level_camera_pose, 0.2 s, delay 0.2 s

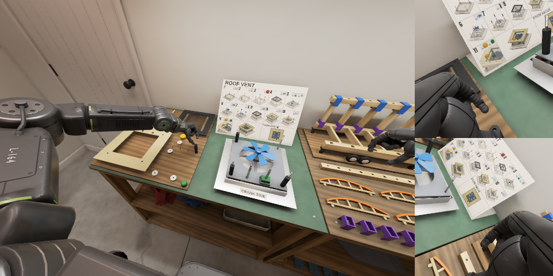R 515 314 266, 0 100 0, -25 1 97, 24, tips 13 14 105, 13 65 106, 5 37 62, -8 33 56, -18 32 50. L -58 442 467, 34 93 -14, -39 0 -92, 15, tips 12 -19 104, 13 -58 105, 5 -36 62, -8 -34 55, -18 -33 50. Base. Camera 542, 0 68 73, 100 0 0
R629579317500600500475501597024t500500500i500500500m500500500r500500500l500500500 L486610367534593486461500408015t500500500i500500500m500500500r500500500l500500500 B500500500

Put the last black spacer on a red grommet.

R629579316500600500475500597024m500500499 L485611367533593486461500408015
